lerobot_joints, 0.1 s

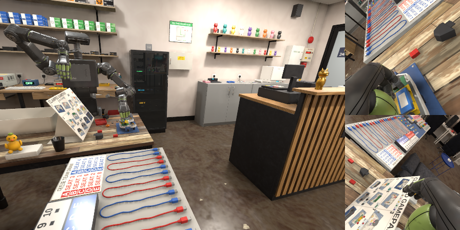R joints 142 24 -114 116 95 -69 87, 424 -44 1107, 0 0 -100, 100 0 0, 96, tips 15 -12 123, 21 106 124, 4 106 125, -13 107 122, -28 104 102. L joints 37 37 -32 89 34 -70 23, 579 276 802, -1 1 -100, -100 6 1, 30, tips 15 -15 124, 15 -77 125, 6 -43 74, -10 -40 65, -22 -39 59. Torso joints 380. Base. Camera 1747 137 1244, -86 40 -32, 41 91 4
{"right_j1.pos": 142.1, "right_j2.pos": 24.1, "right_j3.pos": -113.8, "right_j4.pos": 115.5, "right_j5.pos": 95.4, "right_j6.pos": -68.6, "right_j7.pos": 87.5, "right_grip.pos": 100, "right_thumb_x.pos": 15.0, "right_thumb_y.pos": -12.0, "right_thumb_z.pos": 123.1, "right_index_x.pos": 21.1, "right_index_y.pos": 105.6, "right_index_z.pos": 124.2, "right_middle_x.pos": 4.0, "right_middle_y.pos": 106.3, "right_middle_z.pos": 125.3, "right_ring_x.pos": -12.5, "right_ring_y.pos": 106.7, "right_ring_z.pos": 121.6, "right_little_x.pos": -28.1, "right_little_y.pos": 104.4, "right_little_z.pos": 102.2, "left_j1.pos": 37.0, "left_j2.pos": 37.5, "left_j3.pos": -32.5, "left_j4.pos": 89.2, "left_j5.pos": 34.5, "left_j6.pos": -70.1, "left_j7.pos": 22.9, "left_grip.pos": 31, "left_thumb_x.pos": 15.0, "left_thumb_y.pos": -15.5, "left_thumb_z.pos": 124.3, "left_index_x.pos": 14.8, "left_index_y.pos": -77.5, "left_index_z.pos": 125.3, "left_middle_x.pos": 6.0, "left_middle_y.pos": -43.3, "left_middle_z.pos": 73.9, "left_ring_x.pos": -9.7, "left_ring_y.pos": -40.2, "left_ring_z.pos": 65.4, "left_little_x.pos": -21.6, "left_little_y.pos": -39.0, "left_little_z.pos": 58.9, "t1.pos": 380.0, "forward.pos": 0.0, "left.pos": 0.0, "turn_left.pos": 0.0}

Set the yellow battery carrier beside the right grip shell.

{"right_j1.pos": 142.1, "right_j2.pos": 24.1, "right_j3.pos": -113.8, "right_j4.pos": 115.5, "right_j5.pos": 95.4, "right_j6.pos": -68.6, "right_j7.pos": 87.4, "right_grip.pos": 100, "right_thumb_x.pos": 14.9, "right_thumb_y.pos": -12.0, "right_thumb_z.pos": 123.1, "right_index_x.pos": 21.1, "right_index_y.pos": 105.6, "right_index_z.pos": 124.2, "right_middle_x.pos": 3.9, "right_middle_y.pos": 106.3, "right_middle_z.pos": 125.3, "right_ring_x.pos": -12.6, "right_ring_y.pos": 106.7, "right_ring_z.pos": 121.6, "right_little_x.pos": -28.2, "right_little_y.pos": 104.3, "right_little_z.pos": 102.2, "left_j1.pos": 37.0, "left_j2.pos": 37.4, "left_j3.pos": -32.5, "left_j4.pos": 89.1, "left_j5.pos": 34.5, "left_j6.pos": -70.0, "left_j7.pos": 22.9, "left_grip.pos": 14, "left_thumb_x.pos": 15.8, "left_thumb_y.pos": -23.1, "left_thumb_z.pos": 123.2, "left_index_x.pos": 15.6, "left_index_y.pos": -70.2, "left_index_z.pos": 124.6, "left_middle_x.pos": 6.0, "left_middle_y.pos": -43.3, "left_middle_z.pos": 71.4, "left_ring_x.pos": -9.7, "left_ring_y.pos": -40.2, "left_ring_z.pos": 62.9, "left_little_x.pos": -20.6, "left_little_y.pos": -39.1, "left_little_z.pos": 55.8, "t1.pos": 379.9, "forward.pos": 0.0, "left.pos": 0.0, "turn_left.pos": 0.0}
